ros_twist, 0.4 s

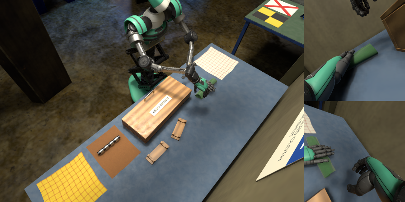R 699 -182 965, 0 0 -100, 87 50 0, 46, tips 15 17 125, 21 77 125, 4 78 126, -12 78 122, -27 80 109. L 656 -28 791, 55 -10 -83, -84 -7 -54, 30, tips 55 -104 75, 27 -144 97, 4 -154 102, -18 -145 97, -39 -121 87. Base. Camera 1041 -1036 2069, -39 41 -82, 70 71 2

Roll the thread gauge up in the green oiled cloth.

right_twist: {linear: {x: 0.000, y: 0.000, z: 0.000}, angular: {x: 0.00, y: 0.00, z: 0.00}}
right_gripper: {position: 0.046}
right_thumb: {thumb_x: 0.000, thumb_y: 0.000, thumb_z: 0.000}
right_index: {index_x: 0.000, index_y: 0.000, index_z: 0.000}
right_middle: {middle_x: 0.000, middle_y: 0.000, middle_z: 0.000}
right_ring: {ring_x: 0.000, ring_y: 0.000, ring_z: 0.000}
right_little: {little_x: 0.000, little_y: 0.000, little_z: 0.000}
left_twist: {linear: {x: 0.032, y: 0.002, z: -0.001}, angular: {x: 0.00, y: 0.00, z: 0.00}}
left_gripper: {position: 0.030}
left_thumb: {thumb_x: 0.000, thumb_y: 0.000, thumb_z: 0.000}
left_index: {index_x: 0.000, index_y: 0.000, index_z: 0.000}
left_middle: {middle_x: 0.000, middle_y: 0.000, middle_z: 0.000}
left_ring: {ring_x: 0.000, ring_y: 0.000, ring_z: 0.000}
left_little: {little_x: -0.002, little_y: -0.005, little_z: -0.006}
cmd_vel: {linear: {x: 0.000, y: 0.000}, angular: {z: 0.000}}
